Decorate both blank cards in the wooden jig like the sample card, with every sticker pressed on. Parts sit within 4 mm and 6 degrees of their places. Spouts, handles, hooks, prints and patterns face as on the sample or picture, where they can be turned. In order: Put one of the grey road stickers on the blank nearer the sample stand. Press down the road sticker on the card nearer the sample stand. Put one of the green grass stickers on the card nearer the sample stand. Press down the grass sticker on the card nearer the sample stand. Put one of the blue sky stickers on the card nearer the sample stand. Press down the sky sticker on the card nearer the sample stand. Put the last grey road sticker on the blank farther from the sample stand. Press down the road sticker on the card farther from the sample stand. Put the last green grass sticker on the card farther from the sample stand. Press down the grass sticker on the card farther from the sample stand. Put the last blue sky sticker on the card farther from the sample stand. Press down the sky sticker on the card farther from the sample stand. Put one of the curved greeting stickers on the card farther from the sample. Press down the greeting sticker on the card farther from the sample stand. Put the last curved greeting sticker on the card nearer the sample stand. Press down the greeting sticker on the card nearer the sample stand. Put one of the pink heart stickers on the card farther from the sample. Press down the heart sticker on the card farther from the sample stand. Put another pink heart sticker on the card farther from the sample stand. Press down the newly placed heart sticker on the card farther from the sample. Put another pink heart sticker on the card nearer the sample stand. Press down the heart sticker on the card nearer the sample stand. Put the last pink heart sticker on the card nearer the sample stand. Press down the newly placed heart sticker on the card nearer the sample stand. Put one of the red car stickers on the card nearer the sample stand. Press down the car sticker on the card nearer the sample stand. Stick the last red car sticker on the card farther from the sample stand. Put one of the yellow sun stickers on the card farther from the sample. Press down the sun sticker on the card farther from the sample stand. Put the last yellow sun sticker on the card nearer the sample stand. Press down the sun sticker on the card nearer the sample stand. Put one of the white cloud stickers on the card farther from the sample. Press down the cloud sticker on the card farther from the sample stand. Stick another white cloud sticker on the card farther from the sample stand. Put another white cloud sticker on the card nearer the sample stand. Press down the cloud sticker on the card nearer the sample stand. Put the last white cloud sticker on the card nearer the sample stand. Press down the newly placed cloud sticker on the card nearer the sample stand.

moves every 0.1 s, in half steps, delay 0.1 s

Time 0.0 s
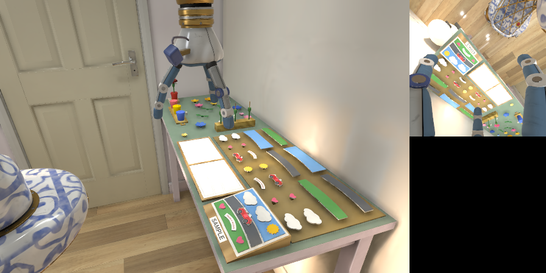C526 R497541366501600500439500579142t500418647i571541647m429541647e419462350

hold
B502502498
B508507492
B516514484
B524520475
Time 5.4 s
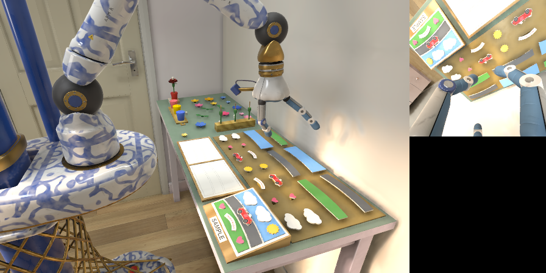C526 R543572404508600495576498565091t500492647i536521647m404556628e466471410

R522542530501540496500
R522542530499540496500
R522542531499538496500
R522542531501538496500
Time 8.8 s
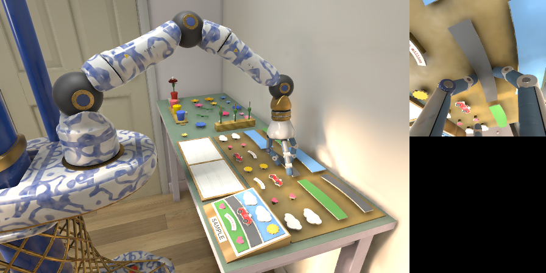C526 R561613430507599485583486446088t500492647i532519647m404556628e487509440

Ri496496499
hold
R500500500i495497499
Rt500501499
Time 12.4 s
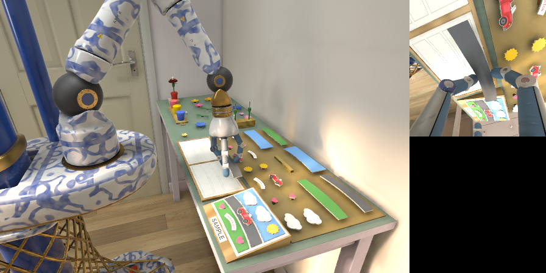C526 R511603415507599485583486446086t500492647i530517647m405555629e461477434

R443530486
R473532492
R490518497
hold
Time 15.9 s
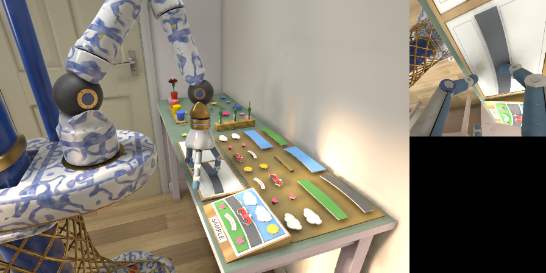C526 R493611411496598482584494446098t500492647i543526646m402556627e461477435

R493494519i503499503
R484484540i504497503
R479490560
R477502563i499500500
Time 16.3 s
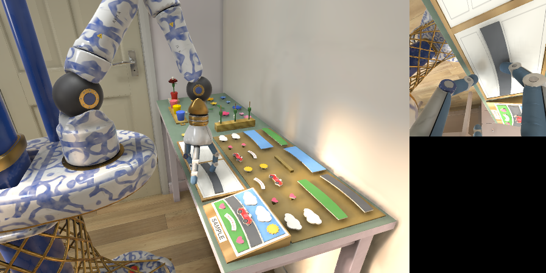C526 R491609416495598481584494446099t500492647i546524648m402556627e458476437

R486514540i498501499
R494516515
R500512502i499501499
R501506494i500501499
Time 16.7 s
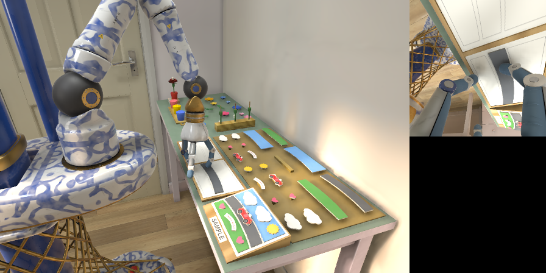C526 R488611424495598481584494446098t500492647i543525646m402556627e455477442

R506494473i501500500
R514484447i502500501
R524484419
R531492401i500500501
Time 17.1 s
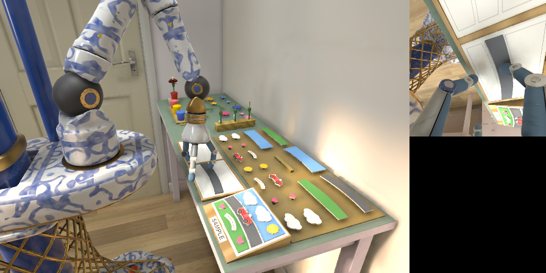C526 R490609416494598482584495446099t500492647i545526646m402556627e456476438

R531502401i499500500
R524508419
R513514453
R505516482
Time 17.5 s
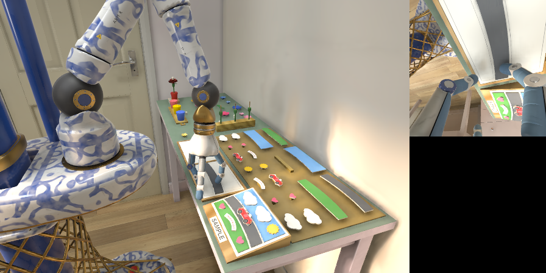C526 R496610398494598482584495446098t500492647i544525647m402556627e465476428

R500512498
hold
Ri501501502
hold
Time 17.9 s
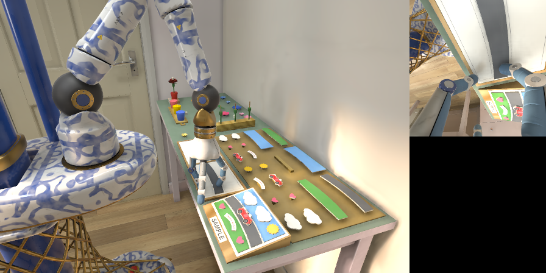C526 R497611397495598482584494446098t500492647i543525646m402556627e468477426

R498502500i502502503e502506512
R498486500e486496512
R506466499500502502500i502503502e473486508
R535456495500502500500i500501500e480486501
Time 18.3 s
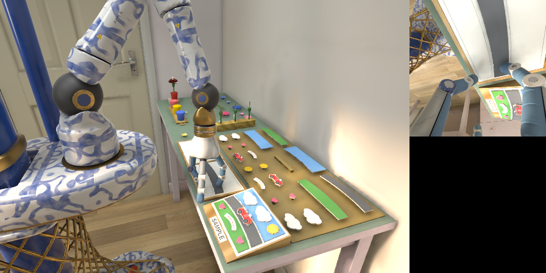C526 R497609397495598482584494446099t500492647i545526648m402556627e466476427

R568458490500500498500i499499499
R591476485501500496500i498498498
R602492483
R606500481501500496500
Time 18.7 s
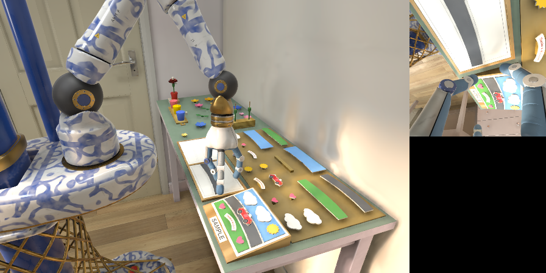C526 R511602394497598482583493445098t500492647i544526647m402556627e466476426

R608502482501500494500
R606502481
R606502481501500494500
R606502481503500494500
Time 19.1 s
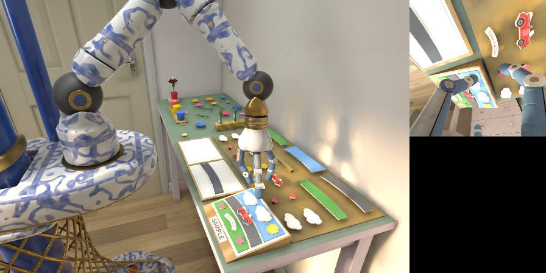C526 R534602390498598483583492445098t500492647i543525647m402556627e478484424

R606502481503500492500
R606502481
R606502483501500494500
R604510483501500494500
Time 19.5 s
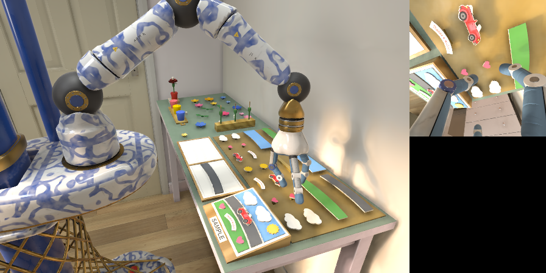C526 R556602387501599484583490445098t500492647i543525647m402556627e489495420

R595522484501500492500
R564536489501500492500
R533540495501500492500
R512526498
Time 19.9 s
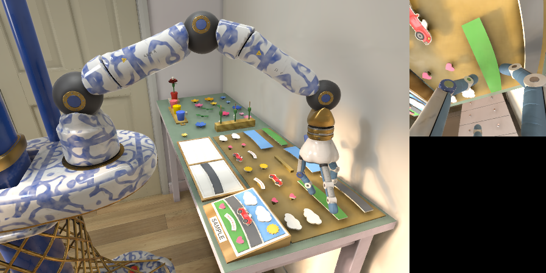C526 R572608384505599484582487444098t500492647i543525647m402556627e498510414

R504510499
hold
hold
R500506502502502500500
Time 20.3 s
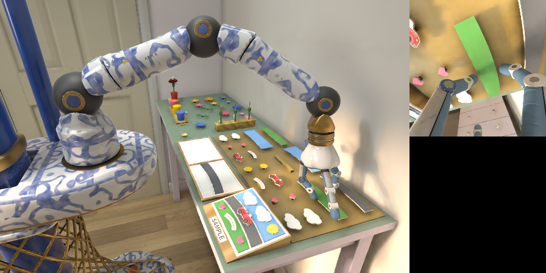C526 R573610383506599484582486444098t500492647i543525647m402556627e499512413

R498514500
R500516500
R500510500
R502504500
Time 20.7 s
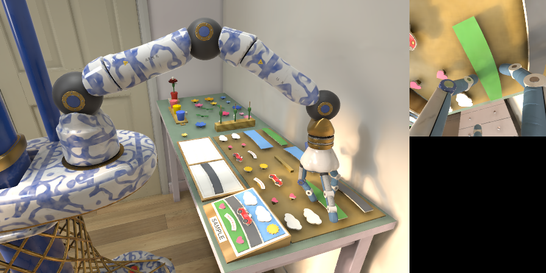C526 R573612384506599485581487443098t500492647i543525647m402556627e500514413

R500502500
hold
hold
Ri495497500
hold
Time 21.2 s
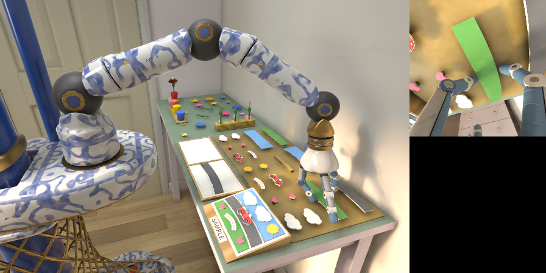C526 R573613384506599485581487443098t500492647i543525647m402556627e500514413

hold
Ri496497500
Ri496497500
Ri495497500
Ri495497499
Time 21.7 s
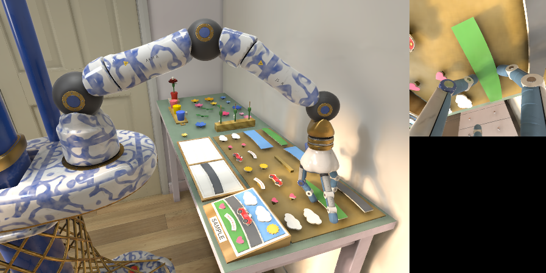C526 R573613384506599485581487443094t500492647i539522647m402556627e500514413

Ri495497499
Ri495497499
Rt500501499
Ri499499501
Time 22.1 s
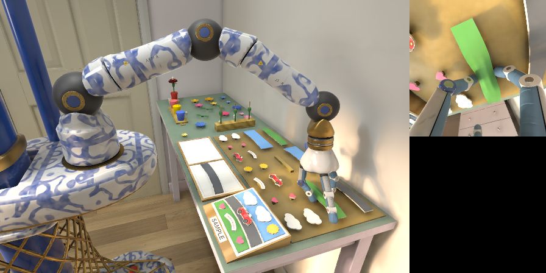C526 R573613384506599485581487443091t500492647i534520646m402556627e500514413

Ri501500501
Rt500499500i502501500m499500499
Rt500499501
hold
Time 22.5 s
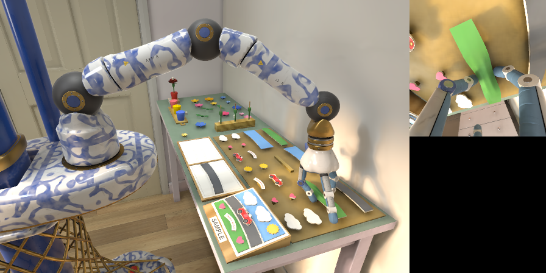C526 R573613384506599485581487443091t500492646i534520647m402556627e500514413

Ri501501500
Ri501501500m501500500
Rt500501499
Rt500502499
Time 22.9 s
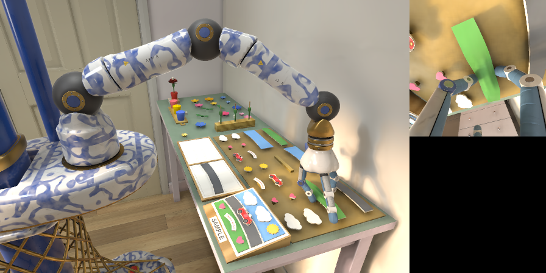C526 R573613384506599485581487443093t500491647i536521646m402556627e500514413

Ri499499500m500500499
R500496500m499500500
R500492500m499500499
R500484500t500499501
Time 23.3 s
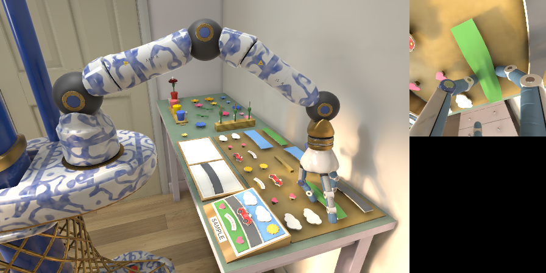C526 R573613384506599485581487443089t500493646i536521646m406554630e500514413

R500480500t500498501m499501499
R500486500m500501500
hold
Rm499501499
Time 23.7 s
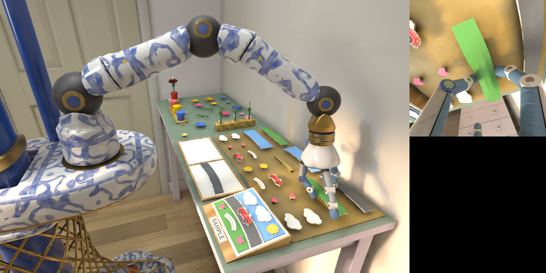C526 R573610384506599485581486443092t500491647i536521646m404555628e499512413

Rt500501499
R498496500
R492480503
R476466509t500501500m499500499e481464519
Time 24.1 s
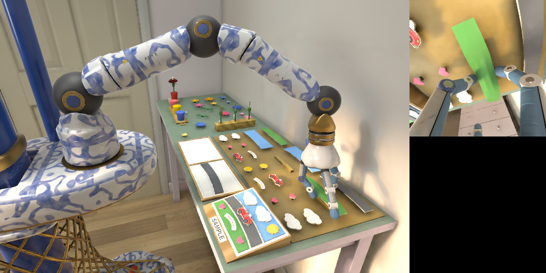C526 R573609384506599485581487443092t500491647i536521646m403556628e499512413

R445464518
R415474526
R398486532
R394496533
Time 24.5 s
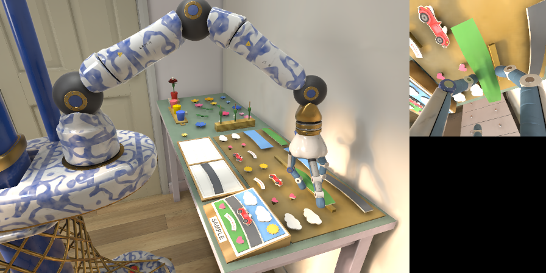C526 R563603387507599486581486444092t500492647i536521646m403556627e492500418

R392498533
R392498533
R392498535
R392500535
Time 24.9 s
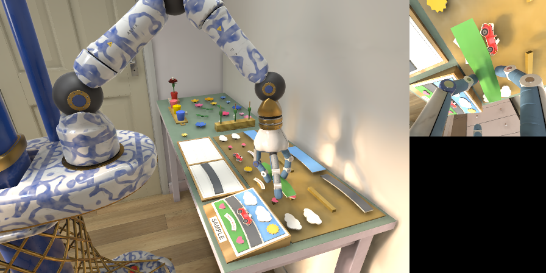C526 R541603394507599486581486444092t500492647i536521646m403556627e480486424

R394500535
R394500533
R394500535
R394500533
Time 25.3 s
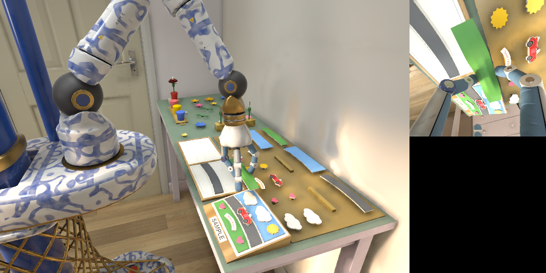C526 R519603401507599486581486444092t500492647i536521646m403556627e467477427

R396504533
R403510530
R428522522
R458530514
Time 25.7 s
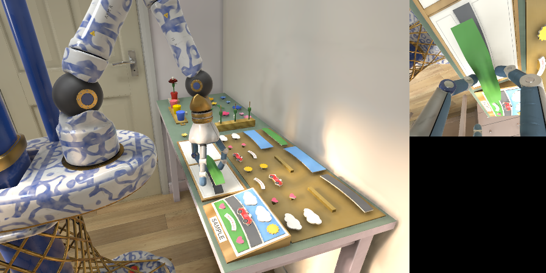C526 R497604408507599486581486444092t500492647i536521646m403556627e456471429

R483524506500500502500
hold
hold
hold
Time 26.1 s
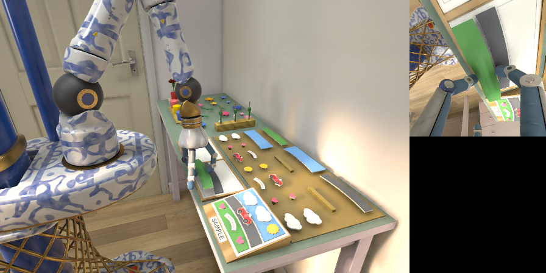C526 R491608410506599485582486444092t500492647i536521646m403556627e457472430

R500508502
R498516502500502500500
R498516502
R500510500
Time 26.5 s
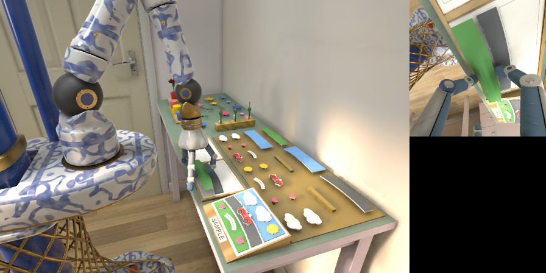C526 R491610410506599485581487443092t500492647i536521646m403556627e459473430

R500504500
hold
hold
hold
Ri502501501
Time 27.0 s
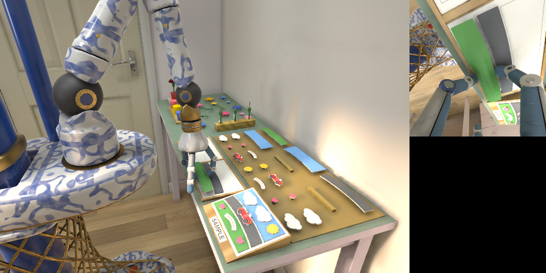C526 R491611410506599485581487443092t500492647i536521646m403556627e460474430

hold
hold
Ri502501500
hold
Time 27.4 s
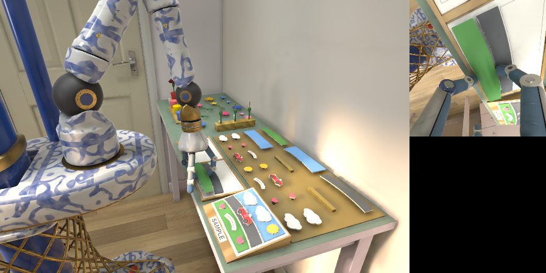C526 R491611410506599485581487443093t500492647i538522647m403556627e460474430

Ri502501500
Ri502501500
hold
Ri502501500
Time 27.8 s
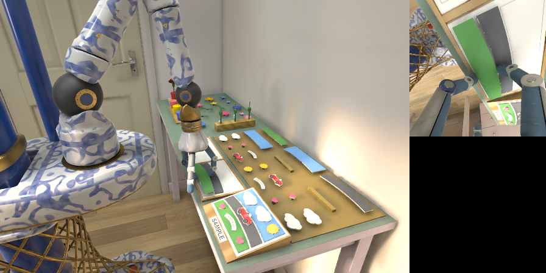C526 R491611410506599485581487443095t500492647i540523647m403556627e460474430

Ri502501500
hold
Ri502501500
R498498500500500502500i511507500
R485490494497500506500i511506499
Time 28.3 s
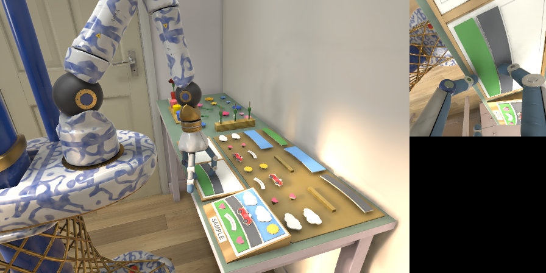C526 R491611410506599485581487443096t500492647i542524647m403556627e460474430

R469484489496500512500i509505499
R458488486496500516500
R458498484493500517500
R473508490494500513500
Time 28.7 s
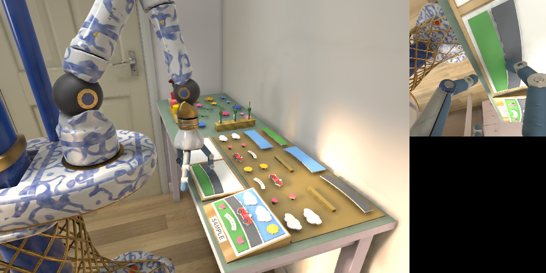C526 R485609408499599483582491443104t500492647i553530647m403556627e457473431

R490514497
R498512500
R501504496
R505492477i501500501
